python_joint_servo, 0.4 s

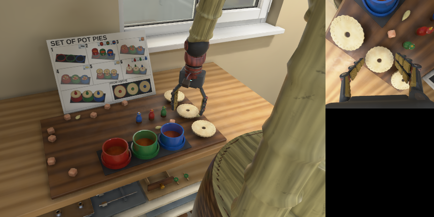R joints 7 42 32 83 0 23 33, 611 -73 49, 0 0 -100, 64 77 0, 101. Torso joints 432. Base. Camera -113 337 651, 74 -31 -59, -34 -94 6
arm.servo_j([0.125, 0.731, 0.558, 1.442, -0.008, 0.403, 0.581])
arm.gripper.move(0.101)
torso.move(0.432)
base.move(0.000, 0.000, 0.000)

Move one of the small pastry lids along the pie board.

arm.servo_j([0.125, 0.732, 0.555, 1.443, -0.008, 0.403, 0.580])
arm.gripper.move(0.078)
